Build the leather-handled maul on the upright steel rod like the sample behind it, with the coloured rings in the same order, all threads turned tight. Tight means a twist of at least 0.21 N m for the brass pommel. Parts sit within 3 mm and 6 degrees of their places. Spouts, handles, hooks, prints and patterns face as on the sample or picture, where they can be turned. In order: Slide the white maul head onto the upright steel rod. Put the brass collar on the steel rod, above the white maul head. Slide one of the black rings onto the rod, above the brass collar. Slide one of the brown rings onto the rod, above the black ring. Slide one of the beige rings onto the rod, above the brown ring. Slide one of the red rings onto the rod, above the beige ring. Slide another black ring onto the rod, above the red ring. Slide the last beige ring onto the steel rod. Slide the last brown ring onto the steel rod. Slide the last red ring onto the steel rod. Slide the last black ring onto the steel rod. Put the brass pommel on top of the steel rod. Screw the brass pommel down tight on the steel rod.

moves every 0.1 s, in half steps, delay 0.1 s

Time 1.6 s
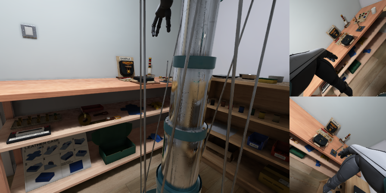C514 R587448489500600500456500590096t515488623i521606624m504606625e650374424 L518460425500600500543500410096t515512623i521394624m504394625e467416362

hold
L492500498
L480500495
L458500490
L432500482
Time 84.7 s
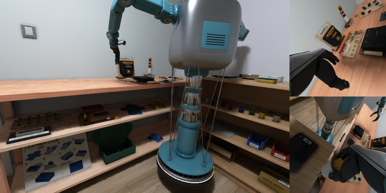C514 R661459607539590520420544459042t516518624i525576626m505574625e708427564 L441500532500600500507500400070t515496625i521411626m504411625e468408459

B498503504
B498502504
B499501503
B499501502
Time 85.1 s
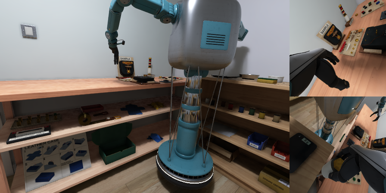C514 R658459607539590520421544458042t516518624i525576626m505574625e706427565 L440500529500600500508500400070t515496625i521411626m504411625e467408456

B499501502
hold
hold
Rt503540486m501480493
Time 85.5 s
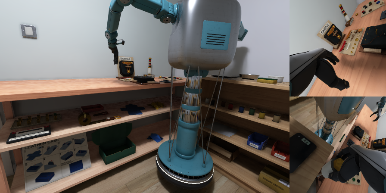C514 R658459607539590520421544458042t516518624i525576626m505574625e705427565 L439500528500600500508500400070t515496625i521411626m504411625e467408455

B500501501
hold
B499501502
B499502503
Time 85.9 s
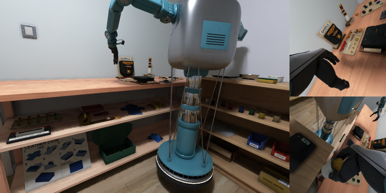C514 R657459607539590521421544458043t515518624i525576626m506574625e705427565 L439500528500600500509500400070t515496625i521411626m504411625e467408455

B499502504
B498502504
B498502504
B498503505
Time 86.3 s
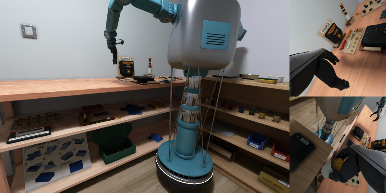C514 R655459607539590521421544457043t515518624i525576626m506574625e703427566 L438500525500600500510500400070t515496625i521411626m504411625e467408452

B498503506
B498503506
B498504506
B497504507
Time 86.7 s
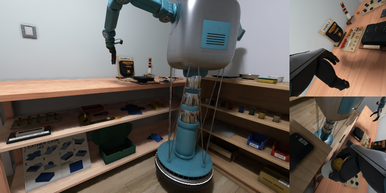C514 R652459607538590522422544455043t515518624i525576626m506574625e701427567 L436500521500600500511500401070t515496625i521411626m504411625e466408449

B497504507
B497504507
B497504507
B497504508
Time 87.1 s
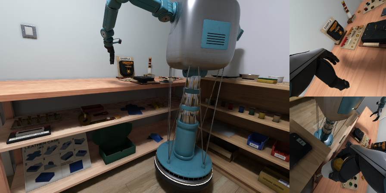C514 R648459606538590523423544454043t515518624i525576626m506574625e698427567 L434500516500600500514500401070t515496625i521411626m504411625e466408445

B497504508
B497504508
B497504507
B497505507
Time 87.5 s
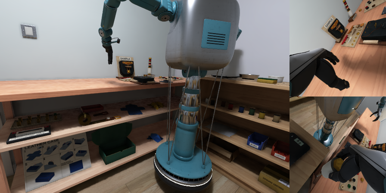C514 R643459606537590523424544452043t515518624i525576626m506574625e694427568 L432500510500600500516500401070t515496625i521411626m504411625e466408440

B497505508
B497504508
B498504507
B498504506
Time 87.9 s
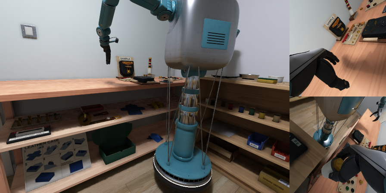C514 R639459606537590524426544450043t515518624i525576626m506574625e691427569 L430500505500600500518500402070t515496625i521411626m504411625e465408435

B497503506
B497503506
B498503506
B498503505
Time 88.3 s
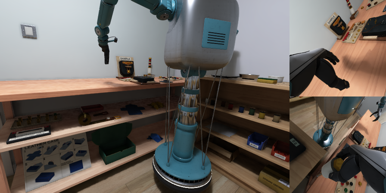C514 R636459605536590525426544449043t515518624i525576626m506574625e688427569 L429499501500600500520500402070t515496625i521411626m504411625e465408432

B498503505
B499502504
B499502504
hold
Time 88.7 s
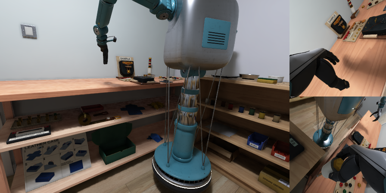C514 R633459605536590526427544448043t515518624i525576626m506574625e686427570 L427500497500600500522500402070t515496625i521411626m504411625e465408429

B499501502
hold
B499501501
B499501502
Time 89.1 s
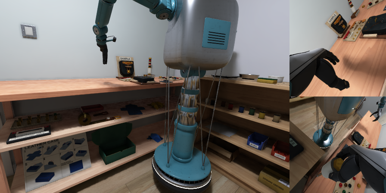C514 R632459605536590526427544447043t515518624i525576626m506574625e685427570 L427500496500600500522500403070t515496625i521411626m504411625e465408427

B496506512
B490515527
B482524543
B477530555
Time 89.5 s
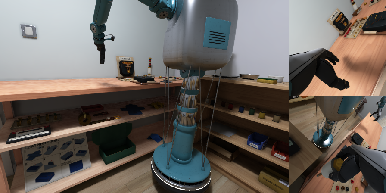C514 R622460604534590527430544443043t515518624i525576626m506574625e679427571 L424499484500600500528500404070t515496625i521411626m504411625e465408420

B474533562
B474533562
B477530555
B482524544
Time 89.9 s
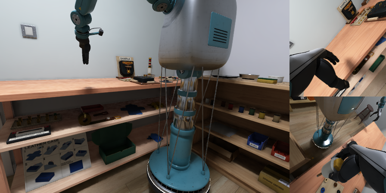C514 R589459592529590534443544431043t515518624i525576626m506575625e652427572 L417500437500600500545500411070t515496625i521411626m504411625e469408384

B489515529
B496506512
hold
hold
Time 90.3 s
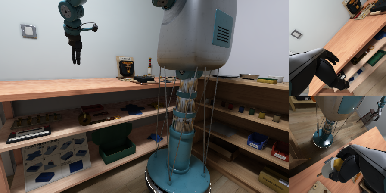C514 R577459586526590536448544427043t515518624i525576626m506575625e638427570 L416500419500600500552500414070t515496625i521411626m504411625e474408366

hold
hold
hold
Rt505540485i496476493
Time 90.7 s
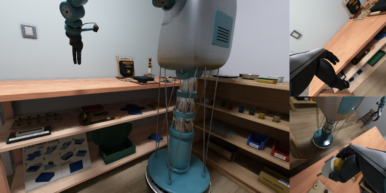C514 R577459587526590536448544427043t515518624i525576626m506574625e638427571 L416500420500600500552500414070t515496625i521411626m504411625e474408366

hold
hold
hold
hold
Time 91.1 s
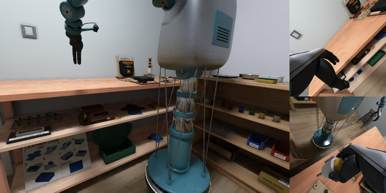C514 R577459587526590536448544427043t516518624i524576625m506574625e638427571 L416500420500600500552500414070t515496625i521411626m504411625e474408366

R501500498
R503510495
R509524489
R524544474
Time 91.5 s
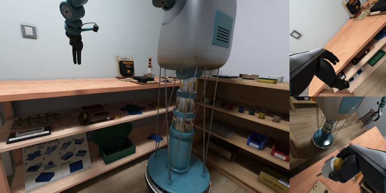C514 R578461586526590536448544427043t516518624i524576625m506574625e639427570 L416500420500600500552500414070t515496625i521411626m504411625e474408366

R537562459499500502500
R542570450
R543570448497502501500
R540570449497504501500
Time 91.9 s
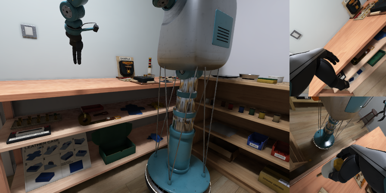C514 R585475578525590535447543427043t516518624i524576625m506574625e649429565 L416499420500600500552500414070t515496625i521411626m504411625e474408366

R539570451499506502500
R538570448496506503500
R538570448496508503500
R537570450497508501500t503540486i498476494
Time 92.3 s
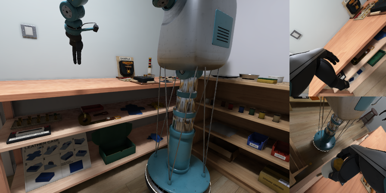C514 R594491567526591532443541429043t516518624i524576625m506574625e660428558 L416499420500600500552500414070t515496625i521411626m504411625e474408366

R537570450497508501500
R536570449498510503500
R535570451498512503500
R533572450496512503500
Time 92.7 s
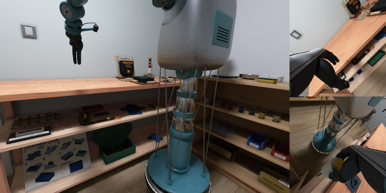C514 R602507556526592529438539432043t515518624i525576626m506574625e666425552 L416500420500600500552500414070t515496625i521411626m504411625e474408366

R532574451496514503500
R529576452496516503500
R526576453498516503500
R523578455497520505500
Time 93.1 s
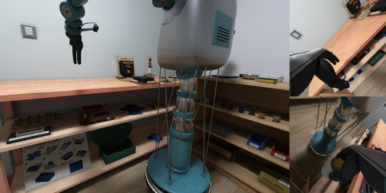C514 R609525545527593524430536439043t515518624i525576626m506574625e668427550 L416500420500600500552500414070t515496625i521411626m504411625e474408366

R516580459495522504500
R511584465495526504500
R501586473496530507500
R492580486498532508500
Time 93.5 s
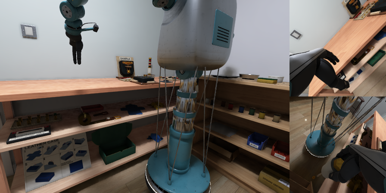C514 R612543537527595516418532452043t515518624i525575626m506574625e666436549 L416500420500600500552500414070t515496625i521411626m504411625e474408366

R480572498498532508500
R476562505498534508500
R476552510498536508500
R477544512499534506500
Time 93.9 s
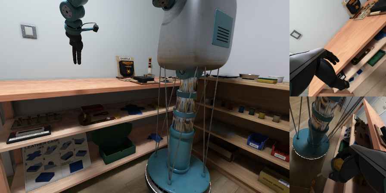C514 R608559536524597507407525473043t515518624i525575626m506574625e663449546 L416500420500600500552500414070t515496625i521411626m504411625e474408366

R478538515499534506500
R480534516499534506500
R480532519501534507500
R482528520502536505500
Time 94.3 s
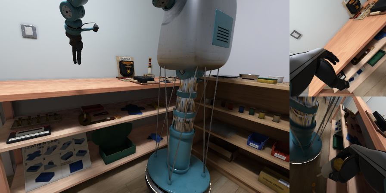C514 R603568539520598500402520498043t515518624i525575626m506574625e661458541 L416500420500600500552500414070t515496625i521411626m504411625e474408366

R484526521502536505500
R486524522502534505500
R485522523502534505500
R486520524503534506500
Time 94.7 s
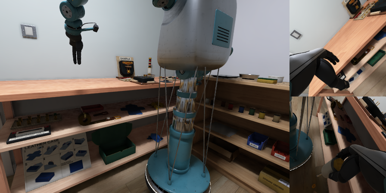C514 R600574543516599496404516524043t515518624i525575626m506574625e659466532 L416500420500600500552500414070t515496625i521411626m504411625e474408366

R490518526504534505500
R492516526503536504500
R494514527504536505500
R496514528504534505500
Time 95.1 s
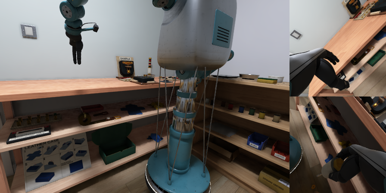C514 R597579549510599494414512549043t515518624i525575626m506574625e657473522 L416500420500600500552500414070t515496625i521411626m504411625e474408366

R498512529504534505500
R499510530504534505500
R501510526505534503500
R503508527505536503500
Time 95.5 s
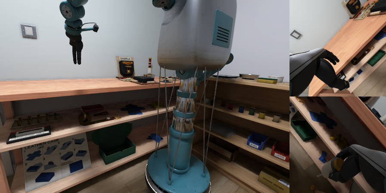C514 R597582555505600495429508570043t515518624i525575626m506574625e652479512 L416500420500600500552500414070t515496625i521411626m504411625e474408366

R506508526505536503500
R508504527505534503500
R510504526505534503500
R511502525505536503500
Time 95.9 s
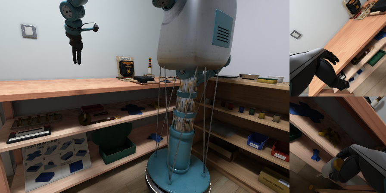C514 R598584561502600497450504586043t515518624i525575626m506574625e645485503 L416500420500600500552500414070t515496625i521411626m504411625e474408366

R512502520506532501500
R507500513504520500500
hold
hold
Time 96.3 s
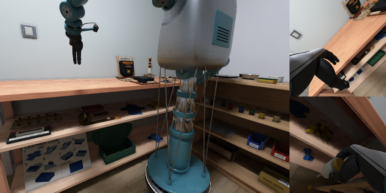C514 R601585565500600500467500594043t515518624i525575626m506574625e636488496 L416500420500600500552500414070t515496625i521411626m504411625e474408366

hold
R503496504500506500500
R505498507502510501500
hold
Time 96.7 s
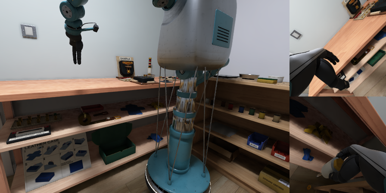C514 R601585565500600500470500595043t515518624i525575626m506574625e635489495 L416500420500600500552500414070t515496625i521411626m504411625e474408366

R502498501500502500500
R500496500
hold
Rt505541486m500480494
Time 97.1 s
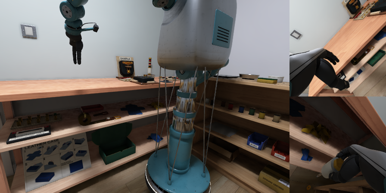C514 R601585566500600500472500596043t515518624i525575626m506574625e634489495 L416500420500600500552500414070t515496625i521411626m504411625e474408366

hold
R500498500 L500502500
R500504500 L500506500
R500510500e504512500 L500512500e503516499
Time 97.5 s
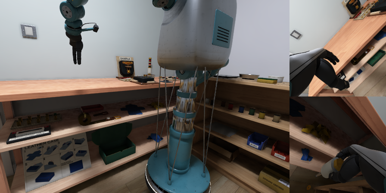C514 R601585566500600500472500596043t515518624i525575626m507575626e633489495 L416500420500600500552500414070t515496625i521411626m504411625e474408366

R500516500e505520498 L500518500e505526498
R501522498e502526497 L500526500e505530498
R500528500e499530497 L501532498e503534499
R500536500e499538497 L499538497e503540502
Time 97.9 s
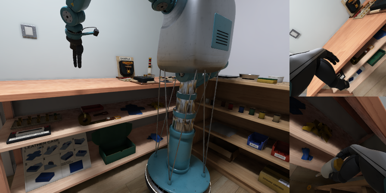C514 R601590565500600500472500596043t515518624i525575626m507575626e633493495 L416505420500600500552500414070t515496625i521411626m504411625e474413366

R500540500e498542499 L498542499e503546502
R500544500e495542502 L500548500e501550503
R500548500e493542505 L500552500e500550504
R500546500e494542503 L500548500e500546504
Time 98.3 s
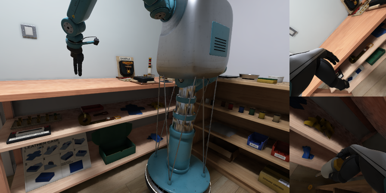C514 R601600565500600500472500596043t515518624i525575626m507575626e632501495 L416515420500600500551500414070t515496625i521411626m504411625e475422367

R500542500e497540501 L500544500e503544504
R500538500e500540500 L500542500e503544504
R500538500e500540500 L500540500e503544504
R501538498498500499500e498540499 L500540500498500499500e503544504
